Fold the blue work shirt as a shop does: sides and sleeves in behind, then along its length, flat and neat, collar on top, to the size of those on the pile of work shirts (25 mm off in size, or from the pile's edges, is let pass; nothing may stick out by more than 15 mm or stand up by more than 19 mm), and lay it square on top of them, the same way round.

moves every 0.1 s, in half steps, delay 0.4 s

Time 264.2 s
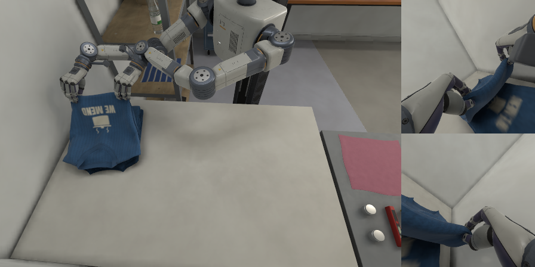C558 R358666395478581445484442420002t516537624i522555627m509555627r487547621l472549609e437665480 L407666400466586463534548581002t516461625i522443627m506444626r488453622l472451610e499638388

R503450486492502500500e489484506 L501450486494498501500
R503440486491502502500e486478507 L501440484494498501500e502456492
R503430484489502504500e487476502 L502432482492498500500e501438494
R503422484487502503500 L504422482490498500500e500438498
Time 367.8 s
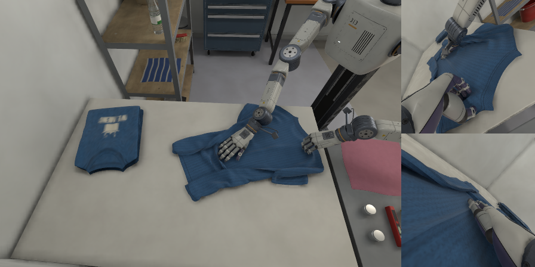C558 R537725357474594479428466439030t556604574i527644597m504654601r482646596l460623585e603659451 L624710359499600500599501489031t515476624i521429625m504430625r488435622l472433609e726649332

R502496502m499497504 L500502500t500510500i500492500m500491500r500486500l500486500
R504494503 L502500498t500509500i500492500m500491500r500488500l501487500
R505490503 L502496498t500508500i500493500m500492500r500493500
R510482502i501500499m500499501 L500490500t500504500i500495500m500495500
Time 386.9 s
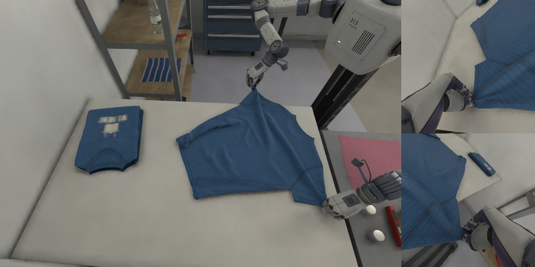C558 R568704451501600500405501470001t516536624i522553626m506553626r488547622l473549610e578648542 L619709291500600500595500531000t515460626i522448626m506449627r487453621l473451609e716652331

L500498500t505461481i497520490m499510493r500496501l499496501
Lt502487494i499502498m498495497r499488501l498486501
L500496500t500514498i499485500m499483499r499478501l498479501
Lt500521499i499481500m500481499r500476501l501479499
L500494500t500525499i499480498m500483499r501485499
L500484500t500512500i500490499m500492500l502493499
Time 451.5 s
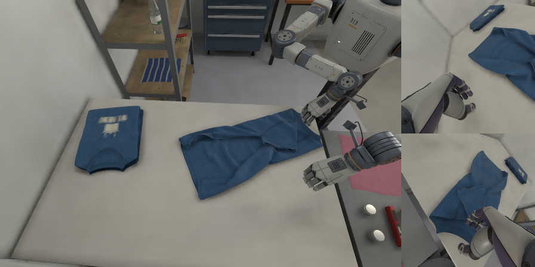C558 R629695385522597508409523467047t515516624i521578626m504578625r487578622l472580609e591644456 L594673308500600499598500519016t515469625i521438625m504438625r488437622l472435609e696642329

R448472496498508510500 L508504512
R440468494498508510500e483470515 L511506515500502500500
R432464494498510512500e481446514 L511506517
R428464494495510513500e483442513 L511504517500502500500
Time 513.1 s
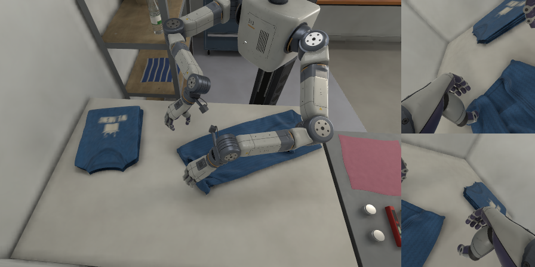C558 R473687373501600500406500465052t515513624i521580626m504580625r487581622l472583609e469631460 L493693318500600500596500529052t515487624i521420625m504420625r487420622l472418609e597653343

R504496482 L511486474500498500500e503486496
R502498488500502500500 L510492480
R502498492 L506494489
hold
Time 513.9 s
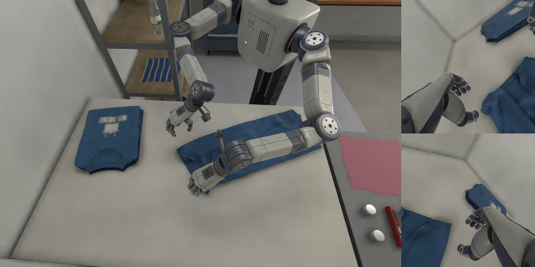C558 R474686365500600500405500469052t515513624i521580626m504580625r487581622l472583609e475630453 L499686307500600500595500531052t515487624i521420625m504420625r487420622l472418609e598649341

L494522499500484500500i500505500m500505500r500505500l500506500
L492526498500480500500t500496500i500505500m500505500r500505500l500504500
L492532498500478500500t500496500m500504500
L493536496500474500500i500501500m500501500
L493540496500470500500t501487497i500507499m500503499
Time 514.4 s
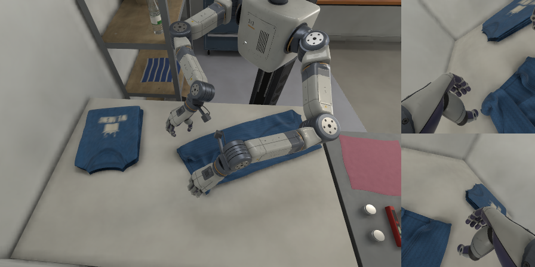C558 R474686365500600500405500469052t515513624i521580626m504580625r487581622l472583609e475630453 L498687307500600500594500534044t515483624i521423625m504424625r487423622l472422609e598649341

L494544499498470500500t500496499i500503500m500502500
L498542500498478500500t500490498i500506499m500504499
L500538502500488500500t499506502i501497501m500499501
L500534500500494500500
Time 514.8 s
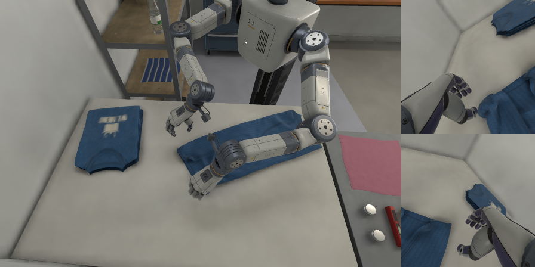C558 R474686365500600500405500469052t515513624i521580626m504580625r487581622l472583609e475630453 L496694307500600500587500550035t515478624i520428625m504428625r487428622l472426609e596652342

L500530500500496500500
L500524500500496500500t500503500i500499500
L500518500
L500510500
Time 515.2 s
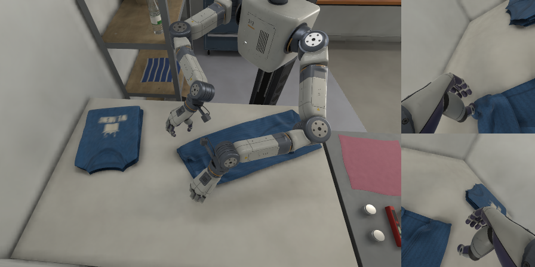C558 R474686365500600500405500469052t515513624i521580626m504580625r487581622l472583609e475630453 L496703306500600500578500563023t515470623i521433625m504431625r487428622l472426609e595656344

hold
L500500500500498500500
hold
L500500500500500500500
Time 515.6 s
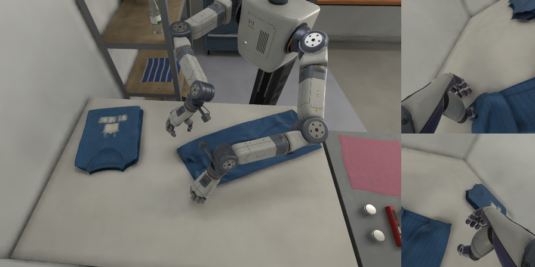C558 R474686365500600500405500469052t515513624i521580626m504580625r487581622l472583609e475630453 L496708306500600500576500565033t515477624i521429626m504429626r487428622l472426609e594658345

Lt500501500
L500504500
L500506500
L500508500
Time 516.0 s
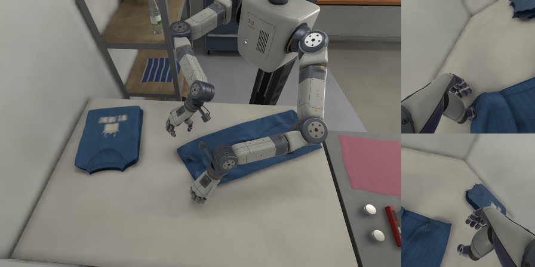C558 R474686365500600500405500469052t515513624i521580626m504580625r487581622l472583609e475630453 L496709306500600500575500566033t515477624i521429626m504429626r487428622l472426609e594658345

L500508500
L500508500
L502508500
L502508500
Lt500502501
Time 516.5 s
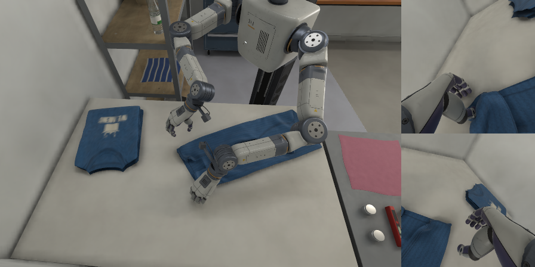C558 R474686365500600500405500469052t515513624i521580626m504580625r487581622l472583609e475630453 L496709306500600500575500566033t515477624i521429626m504429626r487428622l472426609e594659345

L502508500
Lt500503501
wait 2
Lt500497501i500506500m500506500r500505500l500505500
Lt500496500
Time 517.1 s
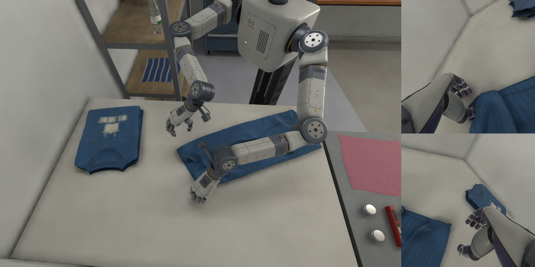C558 R474686365500600500405500469052t515513624i521580626m504580625r487581622l472583609e475630453 L496710307500600500576500566032t515476624i521429626m504429626r487428622l472426609e594659345

L500510498t500495500i500506500m500506500r500505500l500505500
L500510498t500494500i500506500m500506500r500505500l500505500
Lt500495500i500506500m500506500r500505500l500505500
Lt500494500i500506500m500506500r500505500l500505500
Lt500494500i500506500m500506500r500505500l500505500
Lt500493500i500506500m500506500r500505500l500505500
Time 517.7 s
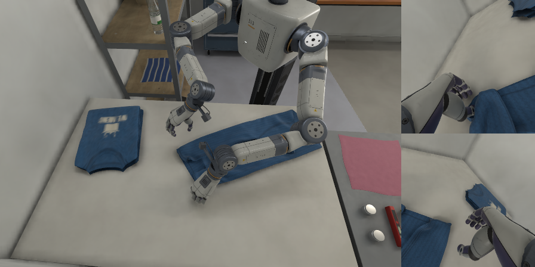C558 R475686365500600500405500469052t515513624i521580626m504580625r487581622l472583609e475630453 L496710306500600500575500566022t515473625i521436626m504436626r487434622l472432609e594659345

Lt501493499i500507499m500506499r500505500l500505500
Lt501492499i500507499m500506499r500505500l501505500
Lt501497499i500506499m500506500r500505500l501505500
Li500506499m500505500r500506500l500505500
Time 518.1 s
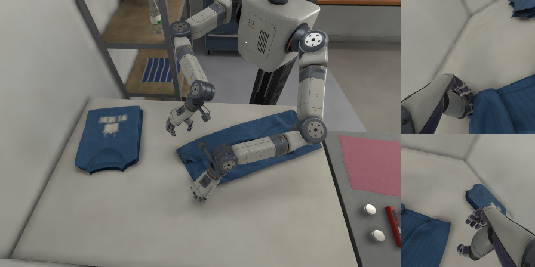C558 R475686365500600500405500469052t515513624i521580626m504580625r487581622l472583609e475630453 L496710307500600500575500566007t514467625i521444626m504445626r487441622l472439609e594659345

Lt501489497i499505498m500502499r500507500l500507500
Lt503473490i498512495m500505496
Lt505460480i497518491m501509494
Lt506460477i498518490m501512493
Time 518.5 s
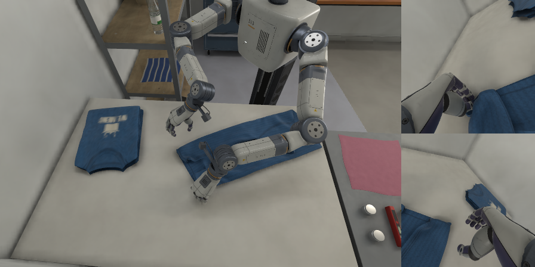C558 R474686365500600500405500469052t515513624i521580626m504580625r487581622l472583609e475630453 L496710307500600500575500566000t515464625i522449626m504450626r487447622l473445609e594659345

Lt507463478
Lt508469481
L502508500
hold
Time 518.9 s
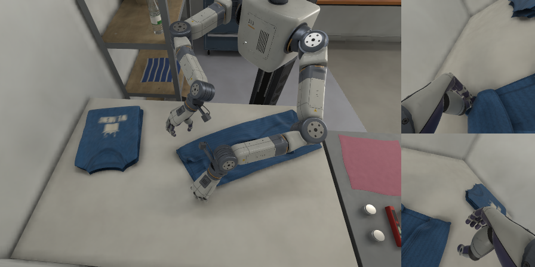C558 R474686365500600500405500469052t515513624i521580626m504580625r487581622l472583609e475630453 L496710306500600500575500566000t512453622i521455624m506451625r487453622l472451609e594659345

hold
L502510500
hold
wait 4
L502512498
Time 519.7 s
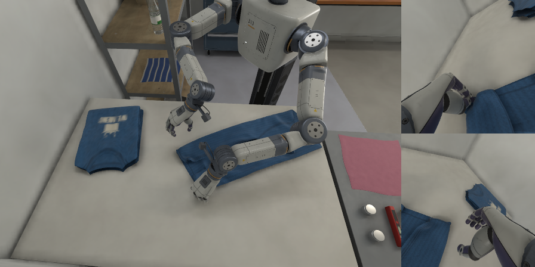C558 R474686365500600500405500469052t515513624i521580626m504580625r487581622l472583609e475630453 L495710306499600500576501566000t513452621i521455624m507449626r487453622l472451609e594659345

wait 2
L498502498500500500500
L498500498500502498500
L498500498500506498500
L498492500500508498500
L496484497500510500500
L491478496500512500500
L487476493500514500500
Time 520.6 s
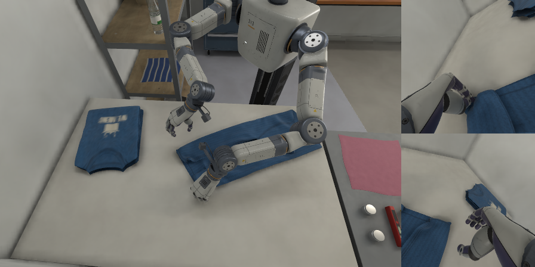C558 R474686365500600500405500469052t515513624i521580626m504580625r487581622l472583609e475630453 L495710306500600500576500565000t513452621i521455624m507448626r487453622l472451609e594659345

L483476494500516500500
L481480494500518500500
L479482494500526500500
L476486495500532500500i498516491m498512493r500496500l500497500
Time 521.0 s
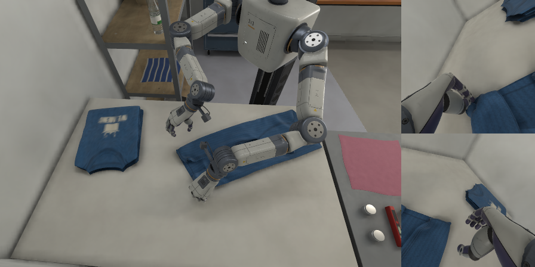C558 R474686365500600500405500469052t515513624i521580626m504580625r487581622l472583609e475630453 L494707306500600500581500558000t513452621i521455624m507448626r487453622l472451609e593658345

L475488495500534500500t507473483i499514492m498511493l500496500
L475492495500532500500t506481489i499510495m499508495
L478494496500526500500t505489494i501505498m500505497
L480498498500522500500t504497498i504501500m500503499
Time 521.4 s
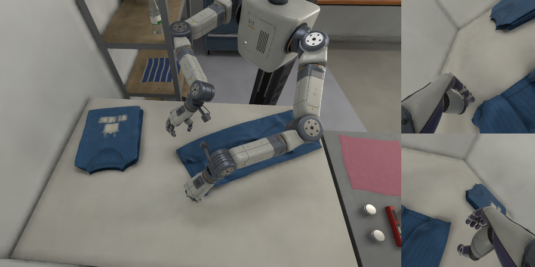C558 R474686365500600500405500469052t515513624i521580626m504580625r487581622l472583609e475630453 L490702304501600500590499543000t513452621i521455624m507448626r487453622l473451609e588655345

L482498498500518500500t504505501i504496502m500501500
L486498497500514500500t502505501
L492500498500508500500i501497501
hold
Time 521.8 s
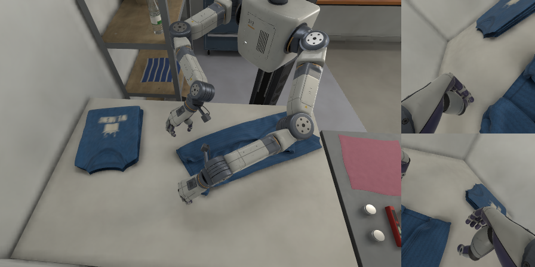C558 R474686365500600500405500469052t515513624i521580626m504580625r487581622l472583609e475630453 L484701303501600500598499521000t512452621i522454624m503448626r487449622l472447609e578653347

Lt501503501i501498501
hold
L502500498
L508500500499498504500t500508501i501495501m499494500r500494501l499494501
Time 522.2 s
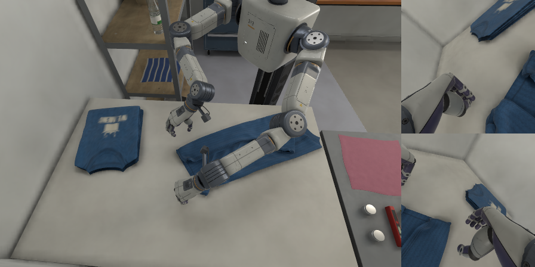C558 R474686365500600500405500469052t515513624i521580626m504580625r487581622l472583609e475630453 L482701303501600500599499514000t512454621i523452625m503448626r487449622l472447609e574651348

L514500501498496508500t500519502i501483503m499485501r500489500l499487501
L520498502498494510500t501524502i501477503m500480501r500480500l500479500
R502500500 L524498503498494512500t501519501i499478500m501487499l501483499
L528498504497492514500i499484499m502490499r500490499l500489499
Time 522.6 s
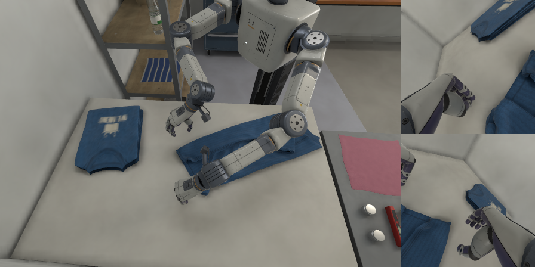C558 R474686365500600500405500469052t515513624i521580626m504580625r487581622l472583609e475630453 L483700303500600500599500515000t512458621i524450626m503447626r487448622l472446609e576652348

L528500504497492516500t501503500i498492497r500494499l501495499e566514489
L524502505497492516500i499497498
L518504504497492514500i499500499
L511512504498494510500t501500501
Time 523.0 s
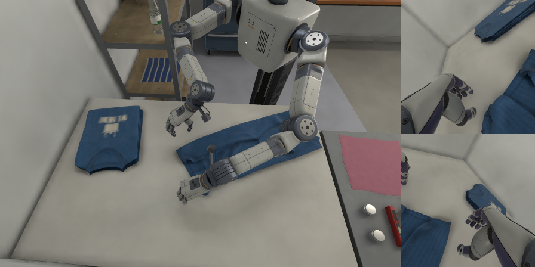C558 R474686365500600500405500469052t515513624i521580626m504580625r487581622l472583609e475630453 L487700303493600498598507519036t513481623i523429628m503429626r487429622l472426609e584655346

L509518504499494506500t501499501i499500499m500501499
L505522503
L504524499500498502500
L502522500502498502500
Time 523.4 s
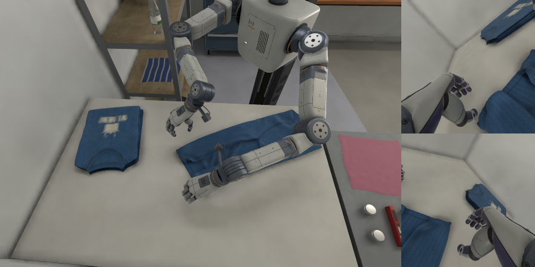C558 R475686365500600500405500469052t515513624i521580626m504580625r487581622l472583609e475630453 L491701304482598494595519525043t514482624i522425626m504424626r487424621l473422609e598659344

L500518500
L500510500
L500504500
hold
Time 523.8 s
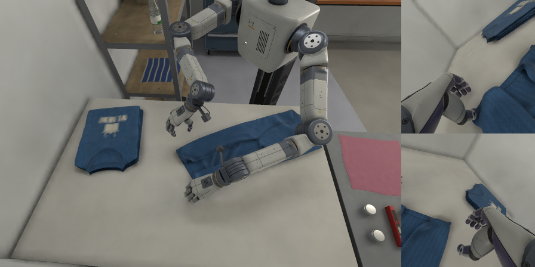C558 R474686365500600500405500469052t515513624i521580626m504580625r487581622l472583609e474630453 L492705304480598494594521526041t515481624i521425625m504425625r487424621l473422609e599661345

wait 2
L500504500
L500506500
L500506500
L500506500t500501500
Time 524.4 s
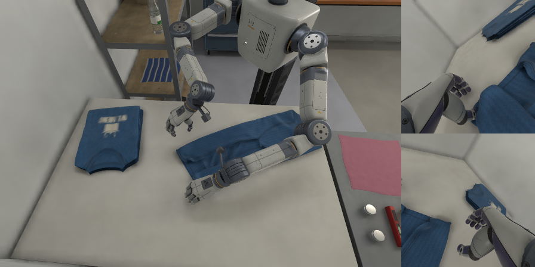C558 R474686365500600500405500469052t515513624i521580626m504580625r487581622l472583609e475630453 L492707304480598494594521527041t515481624i521425625m504425625r487424621l473422609e599662346

L500508500
hold
hold
hold
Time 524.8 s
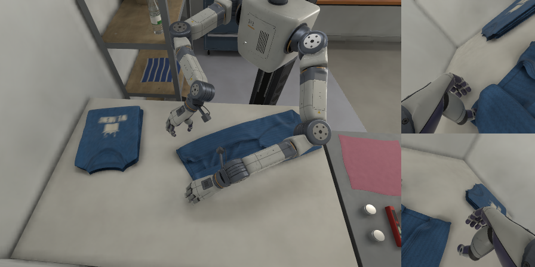C558 R474686365500600500405500469052t515513624i521580626m504580625r487581622l472583609e475630453 L492708304480598494594521527041t515481624i521425625m504425625r487424621l473422609e599662346

hold
L498506500t500502500
L494508501
L490508500
L488508498
L488508498t501501501
L486508497
L484508499t501500501
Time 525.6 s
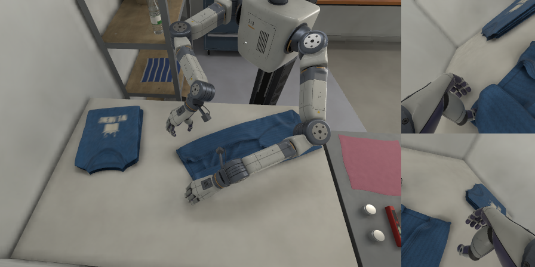C558 R475686365500600500405500469052t515513624i521580626m504580625r487581622l472583609e475630453 L491708304480598494594521527042t515482624i521425625m504425625r487424621l473422609e598662346

L482510498
L480510498t501499500
L478510496
L478510498t501498500
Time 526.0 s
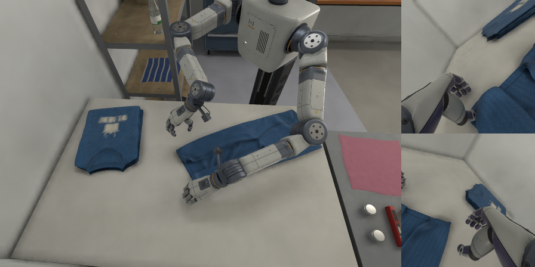C558 R475686365500600500405500469052t515513624i521580626m504580625r487581622l472583609e475630453 L489708304480598494594521527043t515483625i521425625m504425625r487424621l473422609e595662346

L478508496
L478508498
L478508496
L480508496
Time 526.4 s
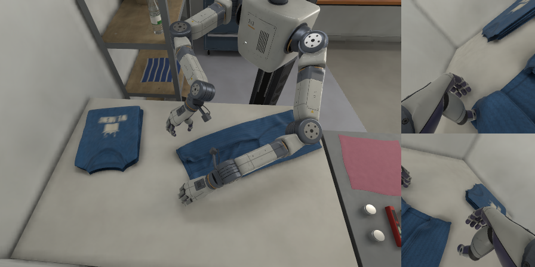C558 R475686365500600500405500469052t515513624i521580626m504580625r487581622l472583609e475630453 L485708304480598494594521527042t515483625i521425625m504425625r487424621l473422609e591662347

L482508496
L482508498
L484508497
L486508497
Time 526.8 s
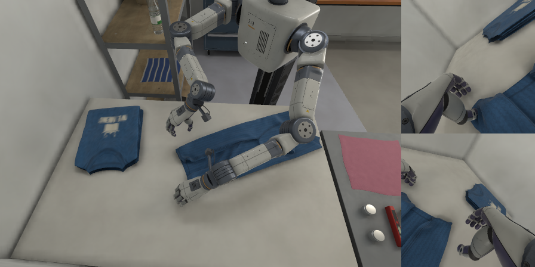C558 R475686365500600500405500469052t515513624i521580626m504580625r487581622l472583609e475630453 L480708303480598495594520527042t515482625i521425625m504425625r487424621l473422609e585661348

L488508498t500499499
L492510498
L494508499
hold
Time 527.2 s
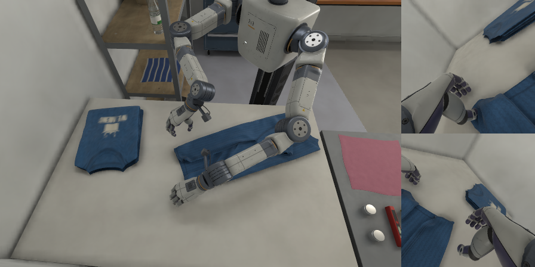C558 R475686365500600500405500469052t515513624i521580626m504580625r487581622l472583609e475630453 L477708302480598494594520527042t515482625i521425625m504425625r487424621l473422609e580661349

hold
hold
R495504495500498500500t500501500i500499500m500499500r500499500l500499500 L500500500t500504501i500496500m500495500r500496500l500496500
R494508491500496500500 L500490500t500505501
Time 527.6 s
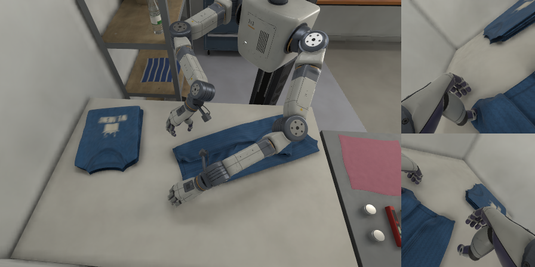C558 R475686365500600500405500469052t515513624i521580626m504580625r487581622l472583609e475630453 L475708302480598494594520527041t515481624i521425625m504425625r487424621l473422609e579660350

R493512486500494500500 L500480500500502498500t500505501
R489514483500492502500e505516497 L502472502501504496500t500503500m500499500
R485518483500492502500e507528497 L503472505501504494500t500501500
R486524481500490502500e509530494 L505476507501504494500t500499500
R484528478498490502500e509522494 L506480509502506492500t500499500
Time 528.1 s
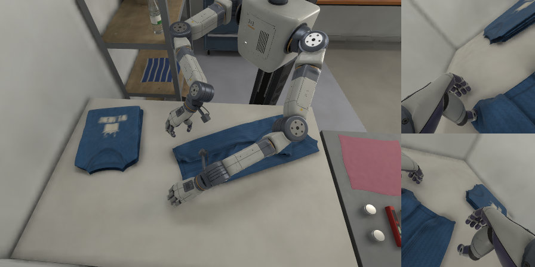C558 R474687364500600500405500468051t515514624i521580626m504580625r487580622l472582609e475631453 L475707302480598494594520527047t515484624i521422625m504421625r487421621l473419609e579660350

R484530478498490502500e507514497 L512488513502510488500
R483530482500490502500 L513492515502510488500
R487526485500492502500 L513498515502508490500
R490522488498494502500 L511496515502506492500
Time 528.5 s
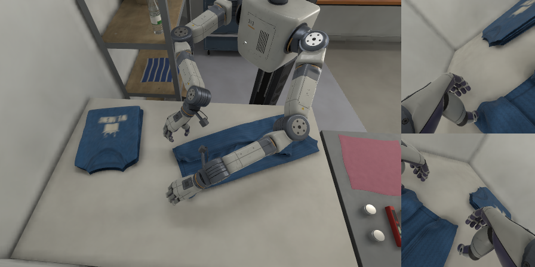C558 R471690360499600500408499462050t515514624i521580626m504579625r487580622l472582609e476635452 L476702303484599496596517524051t515486625i521421625m504420625r487421621l473418609e579657348

R492518490498494502500 L510498512501504494500
L507500507501502496500
R498504500
hold
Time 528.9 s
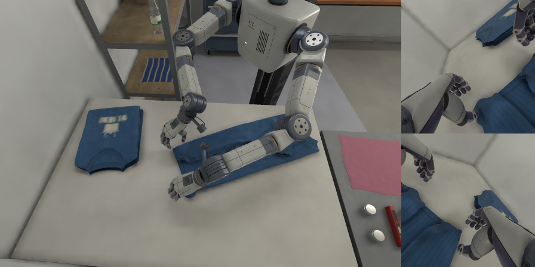C558 R468697356498600499411498455050t515514624i521580626m504579625r487580622l472582609e478638450 L479700306491600498598509518050t515486625i521421625m504420625r487421621l473418609e580655347

hold
R500506498 L500504500
R503512496 L502512500500502500500
R505520495 L502520498
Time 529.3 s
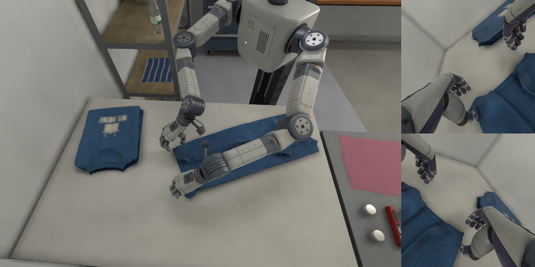C558 R466699355497600498412497453050t515514624i521580626m504579625r487580622l472582609e479640450 L481700308494600498598506516050t515486625i521421625m504420625r487421621l473418609e580655347

R505524495 L505524497502502498500
R506528493 L504526499
R504528493 L504524501500502498500
R503522495e513522497 L502520500500502498500
